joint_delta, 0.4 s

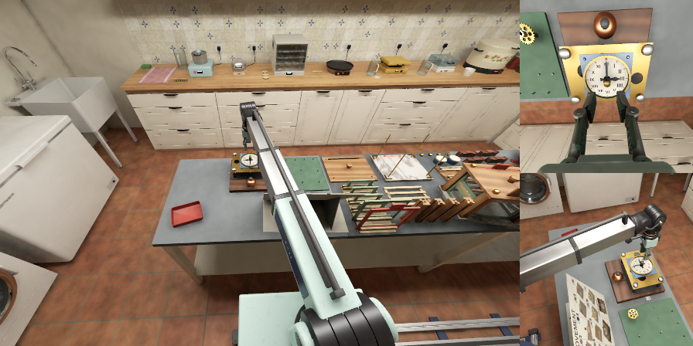R joints -13 92 180 196 0 -92 13, 865 186 203, 0 0 -100, 0 100 0, 34. Torso joints 711. Base. Head -2 48. Camera 34 167 900, 67 -3 -74, -4 -100 0

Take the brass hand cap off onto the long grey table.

R499468500500500532501500
